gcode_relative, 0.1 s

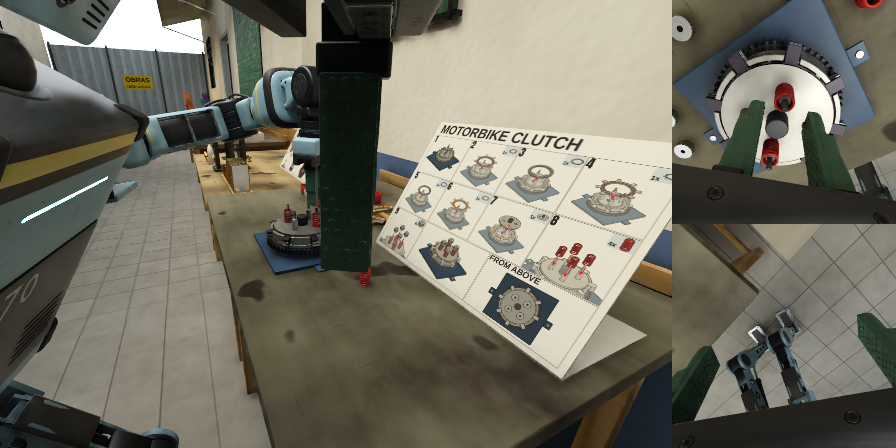R 398 -338 253, 0 0 -100, -35 -94 0, 110. L 488 226 120, -1 0 -100, -54 -84 0, 31. Base. Camera 389 -398 307, 21 91 -36, 98 -22 1

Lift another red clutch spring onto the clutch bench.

G4 P0
